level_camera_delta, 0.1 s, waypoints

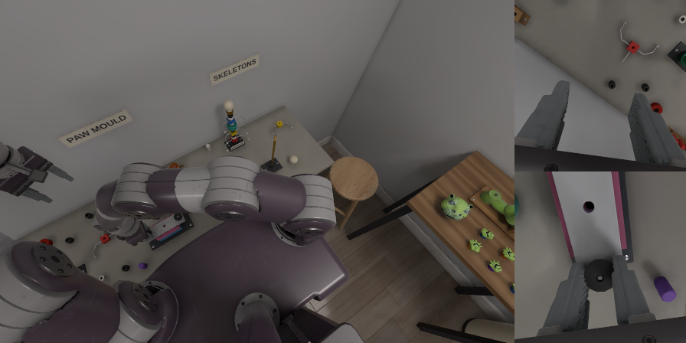R -386 810 155, 0 100 0, 54 0 -84, 26. L -528 551 226, 0 100 1, -49 1 -87, 58. Base. Camera 888, 0 90 44, 100 0 0

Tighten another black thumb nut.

R500500500500597500474 L499500500500500501500 B500500500
